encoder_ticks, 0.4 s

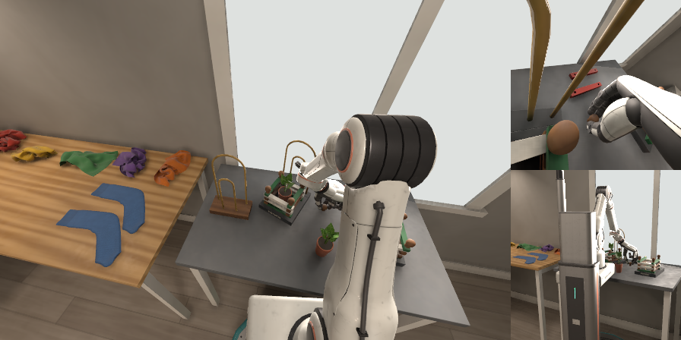R joints 1 26 120 -76 45 111, 576 -129 33, -1 0 -100, 34 -94 0, 16, tips 22 47 176, 34 81 178, 9 87 178, -14 57 88, -30 56 79. Torso joints 502. Base. Camera 23 160 791, 71 3 -70, 4 -100 0
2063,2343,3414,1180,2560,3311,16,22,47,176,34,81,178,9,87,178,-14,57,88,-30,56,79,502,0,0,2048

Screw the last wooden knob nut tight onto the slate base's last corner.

2063,2338,3415,1185,2563,3303,1,22,58,173,33,77,176,9,80,175,-14,58,83,-30,58,75,502,0,0,2048
